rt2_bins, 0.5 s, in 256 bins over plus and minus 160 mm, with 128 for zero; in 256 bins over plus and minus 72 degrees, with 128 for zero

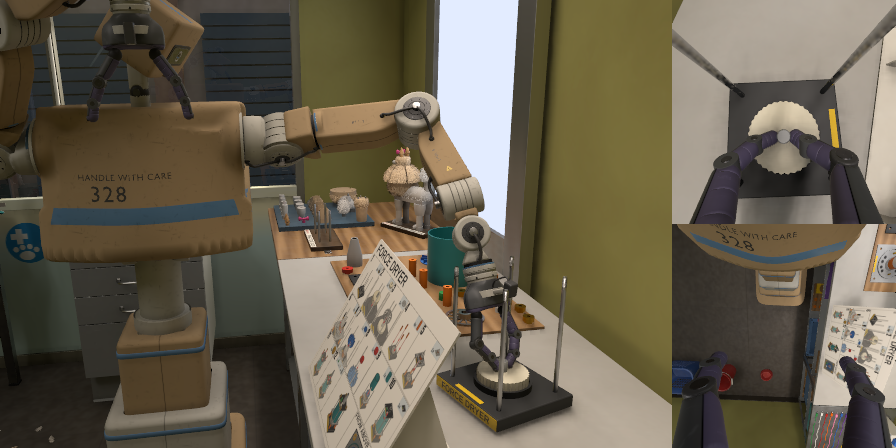R 281 46 522, 0 0 -100, 0 100 0, 126, tips 0 -74 146, 0 74 147. L 384 640 70, 43 11 -90, 27 -96 1, 10, tips 0 13 146, 0 -13 146. Base. Camera 1251 202 576, -95 16 -26, 17 99 -2

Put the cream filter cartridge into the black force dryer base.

0 128 128 128 128 128 128 0 128 128 128 128 128 128 128 128 122 128 128 128 255 128 128 128 128 128 128 128 128 128
